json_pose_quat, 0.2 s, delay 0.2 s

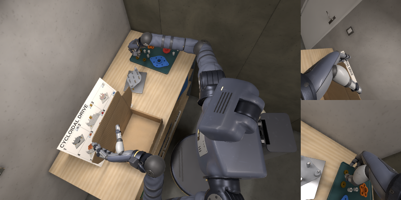R 474 -623 105, 1 -1 -100, 87 -50 2, 16, tips 15 26 124, 14 71 124, 6 43 74, -10 40 66, -21 39 60. L 491 7 448, 54 -84 -5, -80 -53 27, 96, tips 15 12 123, 21 -106 124, 4 -106 125, -13 -107 122, -28 -104 102. Base. Camera 232 179 1198, 11 -39 -91, -99 -3 -11
{"right": {"position": [0.474, -0.623, 0.105], "rotation": [0.010, 0.866, 0.499, 0.002], "gripper": 0.016, "thumb": [0.015, 0.026, 0.124], "index": [0.014, 0.071, 0.124], "middle": [0.006, 0.043, 0.074], "ring": [-0.010, 0.040, 0.066], "little": [-0.021, 0.039, 0.060]}, "left": {"position": [0.491, 0.007, 0.448], "rotation": [0.409, 0.678, -0.259, 0.553], "gripper": 0.096, "thumb": [0.015, 0.012, 0.123], "index": [0.021, -0.106, 0.124], "middle": [0.004, -0.106, 0.125], "ring": [-0.013, -0.107, 0.122], "little": [-0.028, -0.104, 0.102]}, "base": [0.000, 0.000, 0.000]}

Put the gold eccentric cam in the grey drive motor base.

{"right": {"position": [0.471, -0.648, 0.095], "rotation": [0.014, 0.933, 0.359, 0.001], "index": [0.010, 0.070, 0.124], "middle": [0.007, 0.044, 0.074], "ring": [-0.010, 0.040, 0.065]}}
